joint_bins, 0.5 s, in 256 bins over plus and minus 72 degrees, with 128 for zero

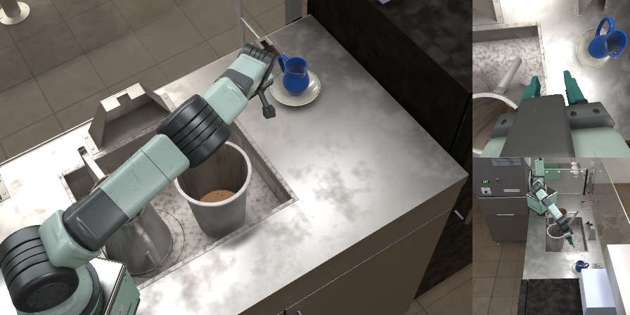R joints 47 64 41 72 -26 41 -62, 614 -254 169, 33 19 -93, 74 -66 13, 49. Camera -336 -557 1385, 52 20 -83, 25 -97 -8

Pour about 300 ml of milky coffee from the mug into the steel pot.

123 126 127 124 122 156 110 122
